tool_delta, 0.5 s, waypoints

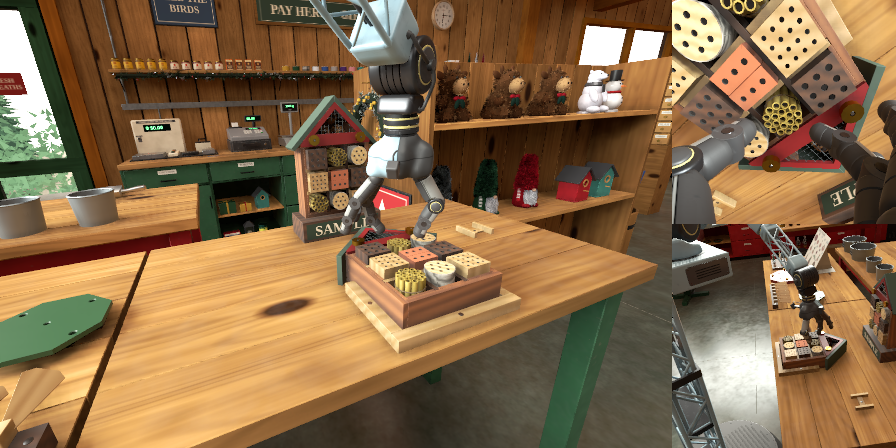R 114 208 570, 2 99 10, -93 -2 36, 54, tips 0 -41 176, 30 99 174, 0 37 178, -30 101 174. Base. Camera 325, -2 33 94, 100 5 0

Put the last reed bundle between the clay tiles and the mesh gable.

R530488391500501501506t500499500i500525484m500505500r500524484
